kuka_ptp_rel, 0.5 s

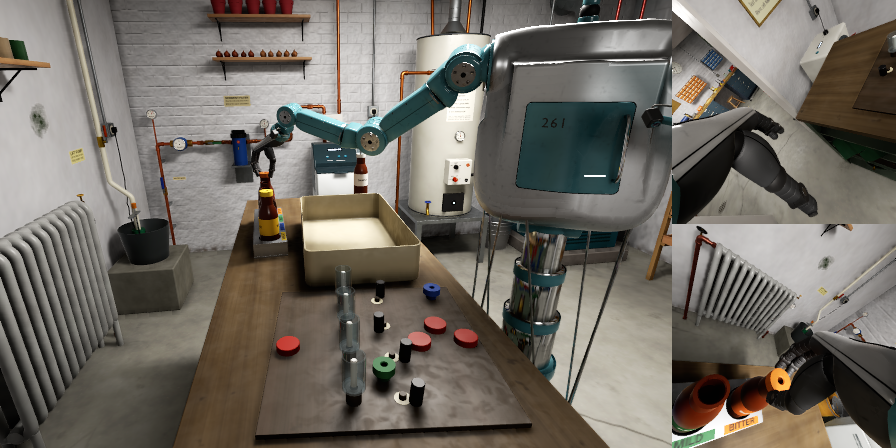R joints -16 47 93 60 8 -70 12, -21 -865 184, 0 -3 -100, -16 -99 3, 30, tips 14 24 124, 25 70 125, 6 69 124. L joints 64 38 -68 125 38 -97 73, 436 130 260, 0 0 -100, -100 0 0, 96, tips 15 12 123, 21 -106 124, 4 -106 125. Torso joints 472. Base. Camera 1066 -167 453, -87 -35 -34, -37 93 -1

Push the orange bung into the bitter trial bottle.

R: PTP_REL {A1 -0.58, A2 0.61, A3 0.82, A4 2.43, A5 0.14, A6 -3.06, A7 -0.06}
R: GRIP(50.2)
R: SET_thumb({thumb_x 0.2, thumb_y -12.2, thumb_z 0.4})
R: SET_index({index_x 0.1, index_y 11.3, index_z 0.3})
R: SET_middle({middle_x 0.1, middle_y 12.3, middle_z 0.4})
L: PTP_REL {A1 -0.10, A2 0.18, A3 0.02, A4 0.08, A5 -0.02, A6 0.14, A7 -0.02}
